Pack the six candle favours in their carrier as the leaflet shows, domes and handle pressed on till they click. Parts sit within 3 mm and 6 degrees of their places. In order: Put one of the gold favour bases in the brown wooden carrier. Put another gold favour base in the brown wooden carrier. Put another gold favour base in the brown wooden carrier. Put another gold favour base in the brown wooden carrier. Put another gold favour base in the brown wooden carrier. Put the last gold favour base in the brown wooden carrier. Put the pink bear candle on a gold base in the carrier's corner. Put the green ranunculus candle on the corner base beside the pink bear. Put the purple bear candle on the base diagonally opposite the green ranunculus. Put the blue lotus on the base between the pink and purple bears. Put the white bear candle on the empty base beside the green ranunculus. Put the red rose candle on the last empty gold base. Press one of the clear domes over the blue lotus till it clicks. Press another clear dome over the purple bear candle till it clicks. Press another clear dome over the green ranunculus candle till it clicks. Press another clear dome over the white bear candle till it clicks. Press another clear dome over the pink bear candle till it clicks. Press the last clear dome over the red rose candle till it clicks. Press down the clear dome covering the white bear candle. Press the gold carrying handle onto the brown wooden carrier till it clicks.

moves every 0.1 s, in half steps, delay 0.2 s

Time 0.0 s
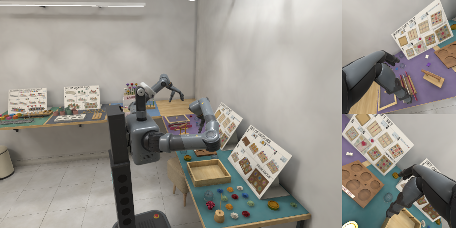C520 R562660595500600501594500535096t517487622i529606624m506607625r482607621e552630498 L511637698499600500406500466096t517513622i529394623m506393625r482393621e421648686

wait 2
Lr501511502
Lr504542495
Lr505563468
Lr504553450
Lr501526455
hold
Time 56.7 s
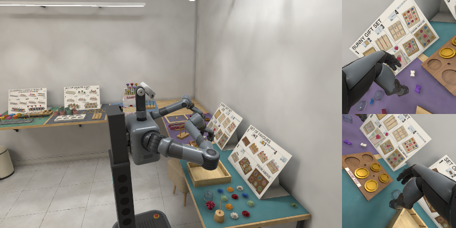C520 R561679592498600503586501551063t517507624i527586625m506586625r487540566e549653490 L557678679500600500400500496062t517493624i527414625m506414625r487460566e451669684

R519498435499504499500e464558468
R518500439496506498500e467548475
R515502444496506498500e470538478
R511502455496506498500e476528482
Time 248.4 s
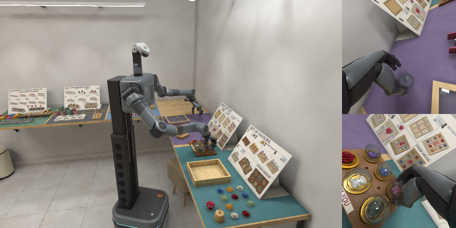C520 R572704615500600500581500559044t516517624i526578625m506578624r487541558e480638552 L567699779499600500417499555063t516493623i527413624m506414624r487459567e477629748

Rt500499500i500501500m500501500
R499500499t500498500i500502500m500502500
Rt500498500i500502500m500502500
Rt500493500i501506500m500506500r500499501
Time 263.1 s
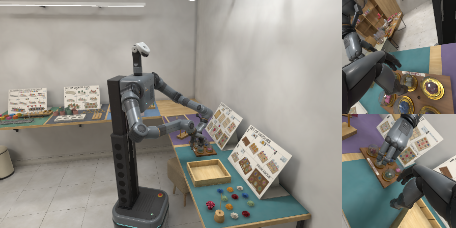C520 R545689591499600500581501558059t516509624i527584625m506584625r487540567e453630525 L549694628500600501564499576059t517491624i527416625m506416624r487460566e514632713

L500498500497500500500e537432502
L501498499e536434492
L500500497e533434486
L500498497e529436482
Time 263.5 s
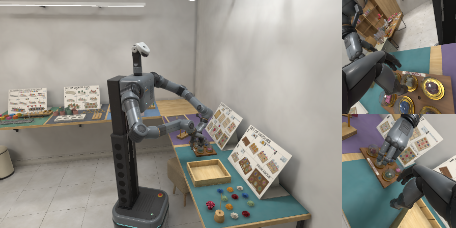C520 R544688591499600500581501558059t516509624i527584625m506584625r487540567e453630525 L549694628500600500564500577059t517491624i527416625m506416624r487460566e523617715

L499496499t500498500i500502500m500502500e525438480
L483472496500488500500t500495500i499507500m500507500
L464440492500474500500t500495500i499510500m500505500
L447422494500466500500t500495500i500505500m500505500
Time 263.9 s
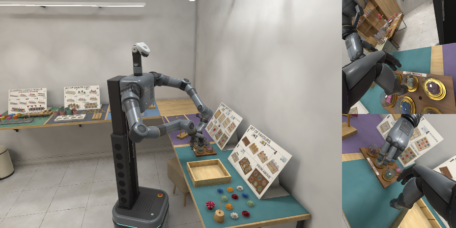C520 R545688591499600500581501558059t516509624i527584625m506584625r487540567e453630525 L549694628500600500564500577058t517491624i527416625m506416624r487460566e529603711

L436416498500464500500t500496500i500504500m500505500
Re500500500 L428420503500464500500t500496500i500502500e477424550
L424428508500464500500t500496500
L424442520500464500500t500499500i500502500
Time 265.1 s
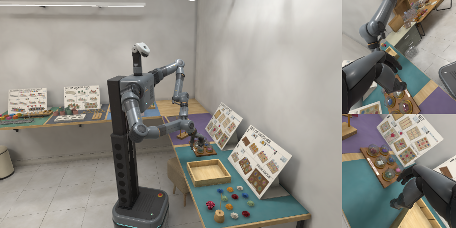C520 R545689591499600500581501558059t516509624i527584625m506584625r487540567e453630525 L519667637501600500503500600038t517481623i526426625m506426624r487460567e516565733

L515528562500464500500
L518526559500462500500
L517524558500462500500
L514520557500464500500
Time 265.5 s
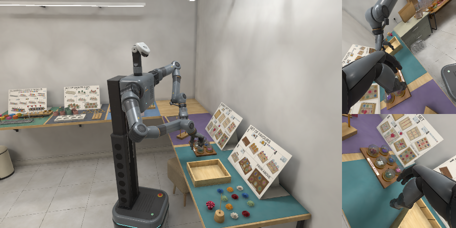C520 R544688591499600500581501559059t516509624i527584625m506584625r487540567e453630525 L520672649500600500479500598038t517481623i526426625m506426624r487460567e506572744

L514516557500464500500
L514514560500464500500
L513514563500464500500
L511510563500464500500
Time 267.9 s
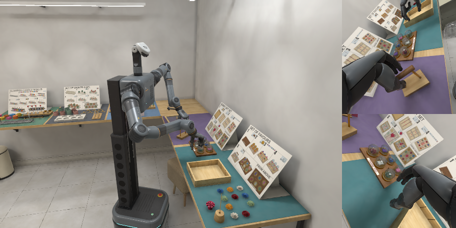C520 R545688591499600500581501558059t516509624i527584625m506584625r487540567e453630525 L523688682500600500426500567028t517476623i526431625m506431624r487460567e485576757

Lt500496500i500505500m500505500
Lt500496500i500505500m500505500
Lt500496500i500505500m500505500
Lt500496500i500504500m500504500
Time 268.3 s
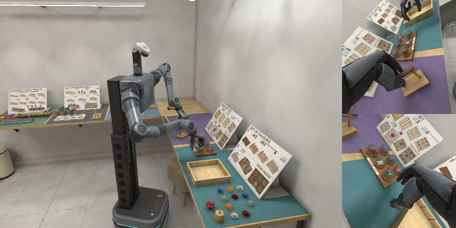C520 R544688591499600500581501558059t516509624i527584625m506584625r487540567e453630525 L523688682500600500426500567018t517472624i525437625m506437624r487460567e485576757

Lt500497499i500501499m500501499r500500499
Lt501493498i500502499m500501499r500500497
L500502500m500502499r500500498
Lt500498500i500501500m500501500r500500501
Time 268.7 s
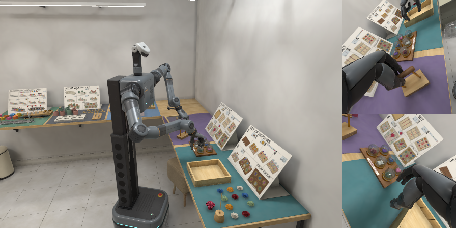C520 R544688591499600500581501558059t516509624i527584625m506584625r487540567e453630525 L523688682500600500426500567013t517470624i525440625m506440625r487460567e485576757

Lt500502501i500500501m500500501
Lt500503500i500499500m500499500
Lt500503500i500498500m500498500
Lt500503500i500497500m500497500
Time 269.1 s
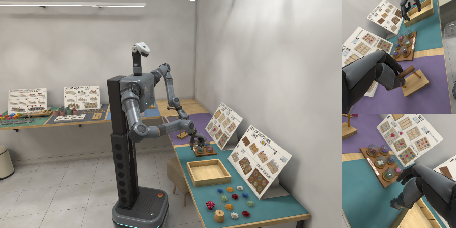C520 R544688591499600500581501558059t516509624i527584625m506584625r487540567e453630525 L523688682500600500426500567015t517470624i525439625m506439625r487460567e485576757

Li500495500m500495500
Lt500499500m500497500
Lt500499500
hold
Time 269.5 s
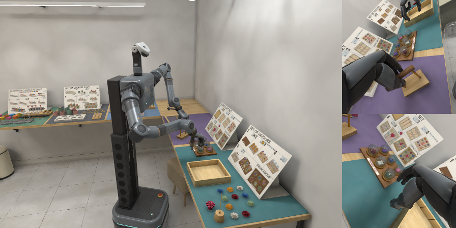C520 R545688591499600500581501558059t516509624i527584625m506584625r487540567e453630525 L523688682500600500426500567021t517473624i525436625m506436625r487460567e485576757

Lt500499500i500501500
L499498501499500501500
L500498503t500496500i500504500m500504500
L500498503t500494500i499506500m500506500
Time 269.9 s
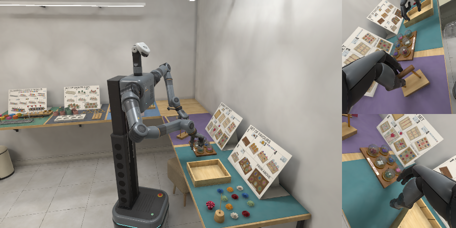C520 R545688591499600500581501558059t516509624i527584625m506584625r487540567e453630525 L523688682500600500426500567021t517472624i525435625m506435625r487460567e485576757

Lt500494500i499507500
Lt500497500m500505500
Lt500495498i500502498m500502498r500500499
Lt501491497i500503498m500503498r500500497
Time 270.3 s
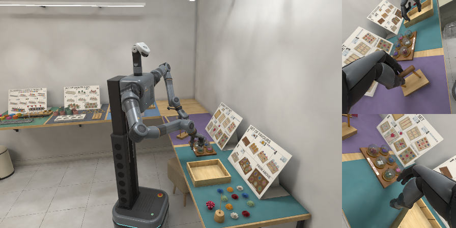C520 R544688591499600500581501558059t516509624i527584625m506584625r487540567e453630525 L523688682500600500426500567013t517469624i525439626m506439625r487460567e485576757

Lt501487496i500504498m500504497
Lr500500497
Lt501489497i500506498m500505498r500500497
Lr500500497
Lr500500497
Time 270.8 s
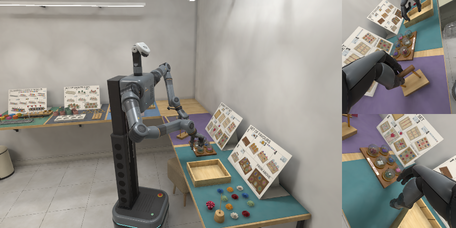C520 R545688591499600500581501558059t516509624i527584625m506584625r487540567e453630525 L523688682500600500426500567012t517467624i525439625m506439625r487460564e485576757

hold
Lr500500497
Lt501492498i500504499m500504499r500500498
Lt500497500i500501500m500501500r500500501
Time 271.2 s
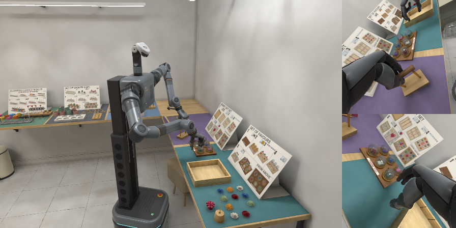C520 R545688591499600500581501558059t516509624i527584625m506584625r487540567e453630525 L523688682500600500426500567011t517467624i525440624m506439625r487459560e485576757

Lt500501500i500499500m500499500
Lt500501500i500499500m500499500
Lt500502500i500498500m500498500
Lt500502500i500498500m500497500
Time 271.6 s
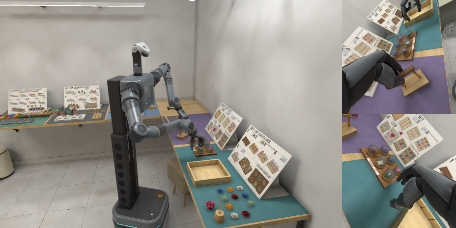C520 R545688591499600500581501558059t516509624i527584625m506584625r487540567e453630525 L523688682500600500426500567014t517469624i525438625m506438625r487460560e485576757

Lt500502500i500498500
Li500498500r500500502
Lr500500504
Lr500500504
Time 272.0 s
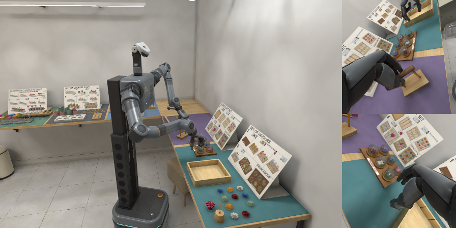C520 R544688591499600500581501558059t516509624i527584625m506584625r487540567e453630525 L523688682500600500426500567019t516471624i525436625m506435625r487459561e485576757

Lr500500504
L500498500
L499494499t500496500i500504500m500504500
Lt500494500i499506500m500506500
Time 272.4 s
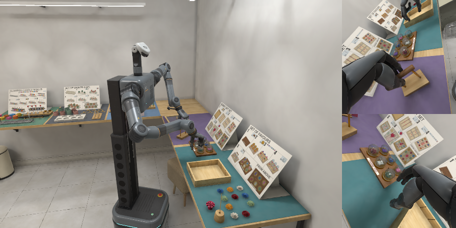C520 R545688591499600500581501558059t516509624i527584625m506584625r487540567e453630525 L523688682500600500426500567020t516471624i525435625m506435625r487460566e485576757

Lt500494500
Lt500498499i500501499m500501499
Lt501494498i500502499m500502498r500500499
Lt501490496i500504498m500504497r500500497
Lt501489497i500505499m500505498
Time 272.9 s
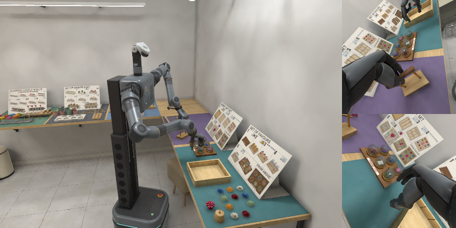C520 R544688591499600500581501558059t516509624i527584625m506584625r487540567e453630525 L523687682500600500425500567013t516468624i525439625m506439625r487460566e484575757

Li500506498r500500497
Lr500500497
L500500500
Lr500500497
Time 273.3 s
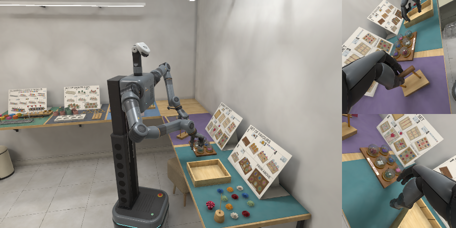C520 R545688591499600500581501558059t516509624i527584625m506584625r487540567e453630525 L523687682500600500425500567011t516467623i525439625m506439624r487460563e485575757

hold
Lr500500497
L500498500
L500492500
L500484500r500499499
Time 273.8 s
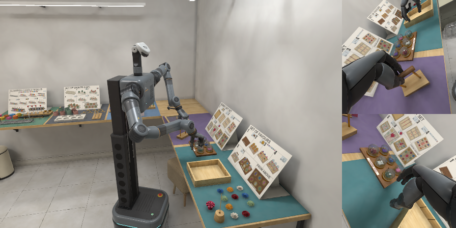C520 R545688591499600500581501558059t516509624i527584625m506584625r487540567e453630525 L523687682500600500426500567011t516467623i525439624m506439624r487459559e485575757

L500476500
L500472500
L499476499t502490497r500499499
L500480500
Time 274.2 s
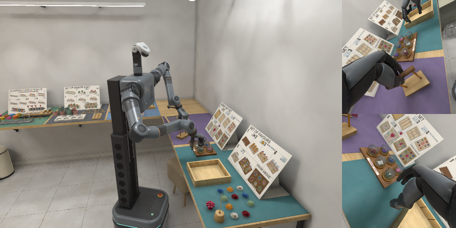C520 R545688591499600500581501558059t516509624i527584625m506584625r487540567e453630525 L523684682500600500426500567011t516467623i525439624m506439624r487459558e482573757

hold
L500496500
hold
hold
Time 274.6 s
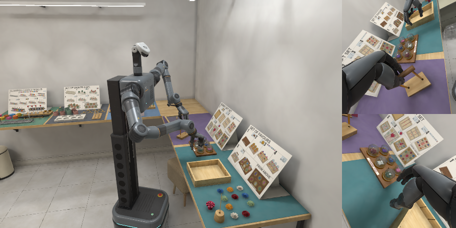C520 R544688591499600500581501558059t516509624i527584625m506584625r487540567e453630525 L523680682500600500425500567011t517467623i525439624m506439624r487458557e480570757

L514490501
L533478498501500499500
L555474483501494499500
L573472470500484500500
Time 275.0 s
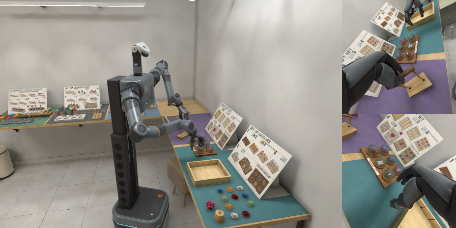C520 R544688591499600500581501558059t516509624i527584625m506584625r487540567e453630525 L526678682500600500425500567011t517467623i525439624m506439624r487458557e479570757

L580464458500480500500
L580452448499482499500e553508482
L573442443499482499500
L566436439501480499500
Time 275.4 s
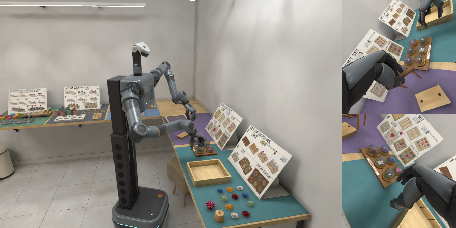C520 R545688591499600500581501558059t516509624i527584625m506584625r487540567e453630525 L541671675499600500419500558011t517467623i525439624m506439624r487458557e485572756

L556438434501476499500
L552440427499474499500
L546452416499470499500
L538468407500466500500e592510423
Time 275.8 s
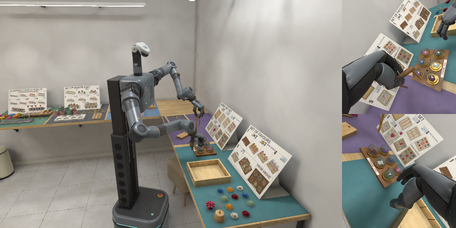C520 R544688591499600500581501558059t516509624i527584625m506584625r487540567e453630525 L555658662500600500410500544011t517467623i525439624m506439624r487458557e499572750

L524496404500466500500e593520409
L514526407499464499500e585534403
L502554424499464499500
L493572442499464499500
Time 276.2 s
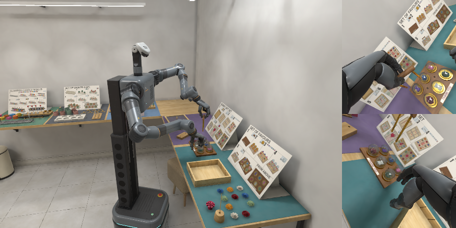C520 R545688591499600500581501558059t516509624i527584625m506584625r487540567e453630525 L562655642499600500402499521011t517467623i525439624m506439624r487458557e517575735

L490582458499466499500
L488584471500470500500
L488570484500476500500e514548450
L491550492501484499500
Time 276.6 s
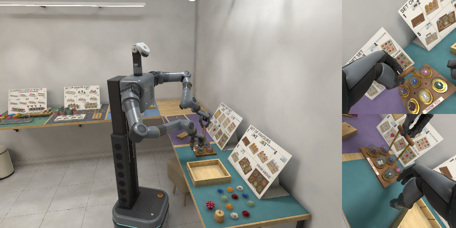C520 R545688591499600500581501558059t516509624i527584625m506584625r487540567e453630525 L562671630500600500400500494011t517467623i525439624m506439624r487458557e530587716

L494526500t500490497r500499500
L497510500499498499500
L500500500
hold
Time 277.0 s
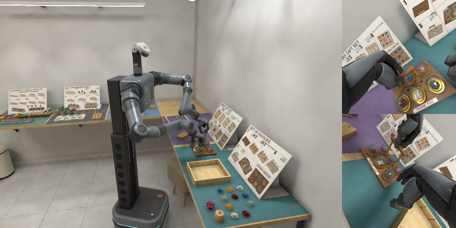C520 R545689591499600500581501558059t516509624i527584625m506584625r487540567e453630525 L560680629500600501401500484011t516467623i525439624m506439624r486457557e532595708

Lt501488497m500506498
L499502501501500501500t502486495i499507498m500507497
L497508505t502485495
L497510505i499508498m500508497
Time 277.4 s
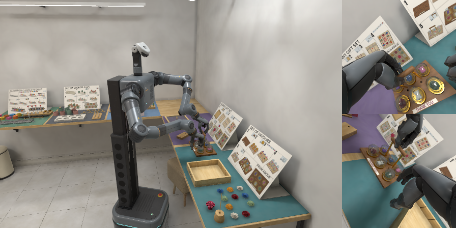C520 R545688591499600500581501558059t516509624i527584625m506584625r487540567e453630525 L560680629501600500401501484011t516466623i525439624m506439625r486457557e532596709

L497510505501498499500
L497510505503498500500
L497510505
L497508505
